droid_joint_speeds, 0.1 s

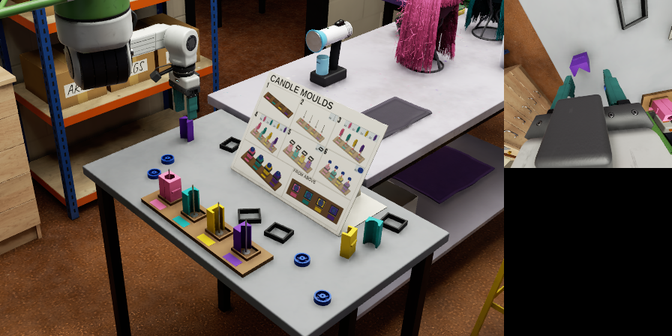R joints -72 66 84 59 -68 -83 17, 792 355 967, -1 -1 -100, -7 -100 1, 56. Torso joints 592. Base. Camera -291 -1131 1944, 57 62 -54, 74 -67 0

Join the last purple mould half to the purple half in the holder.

[0.07, -0.01, -0.08, -0.19, 0.01, 0.09, -0.07, 0.40, 0.000, 0.000, 0.000, 0.00]
